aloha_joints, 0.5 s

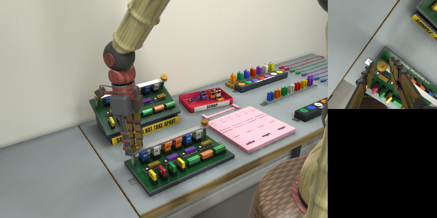R joints -25 14 34 92 0 40 166, 528 227 95, -1 -1 -100, 62 -78 0, 38. Torso joints 258. Base. Camera -160 514 589, 77 -45 -46, -53 -84 -6
[-0.428, 0.238, 0.601, 1.606, -0.003, 0.701, 2.902, 0.29, 0.258, 0.000, 0.000, 0.000]

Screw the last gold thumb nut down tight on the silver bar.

[-0.428, 0.237, 0.600, 1.607, 0.000, 0.698, 1.915, 0.29, 0.258, 0.000, 0.000, 0.000]
